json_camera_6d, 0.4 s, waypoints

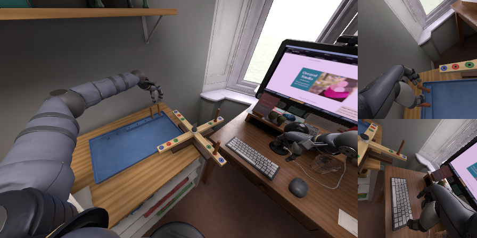R 452 139 521, 0 73 68, 0 -68 73, 42, tips 15 8 124, 15 86 125, 7 44 74, -10 40 66, -22 39 59. L -141 -122 786, 0 73 68, -47 60 -65, 32, tips 15 -23 125, 24 -70 126, 6 -70 126, -10 -40 66, -21 -39 59. Base. Head 17 43. Camera 639, 0 -73 -68
{"right": {"position": [0.452, 0.139, 0.521], "rotation": [-1.000, 0.004, 0.001, -0.002, -0.680, 0.733], "gripper": 0.042, "thumb": [0.015, 0.008, 0.124], "index": [0.015, 0.086, 0.125], "middle": [0.007, 0.044, 0.074], "ring": [-0.010, 0.040, 0.066], "little": [-0.022, 0.039, 0.059]}, "left": {"position": [-0.141, -0.122, 0.786], "rotation": [0.883, 0.315, -0.347, -0.469, 0.601, -0.647], "gripper": 0.032, "thumb": [0.015, -0.023, 0.125], "index": [0.024, -0.070, 0.126], "middle": [0.006, -0.070, 0.126], "ring": [-0.010, -0.040, 0.066], "little": [-0.021, -0.039, 0.059]}, "base": [0.000, 0.000, 0.000], "head": [0.300, 0.747]}

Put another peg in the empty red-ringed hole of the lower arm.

{"right": {"position": [0.451, 0.139, 0.521], "rotation": [-1.000, 0.003, 0.001, -0.002, -0.680, 0.733], "gripper": 0.042, "thumb": [0.015, 0.008, 0.124], "index": [0.016, 0.086, 0.125], "middle": [0.006, 0.044, 0.074], "ring": [-0.010, 0.040, 0.066], "little": [-0.021, 0.039, 0.059]}, "left": {"position": [-0.199, -0.107, 0.818], "rotation": [0.897, 0.304, -0.321, -0.442, 0.612, -0.656], "gripper": 0.032, "thumb": [0.015, -0.022, 0.125], "index": [0.024, -0.070, 0.126], "middle": [0.006, -0.071, 0.126], "ring": [-0.010, -0.040, 0.066], "little": [-0.021, -0.039, 0.059]}, "base": [0.000, 0.000, 0.000], "head": [0.302, 0.747]}
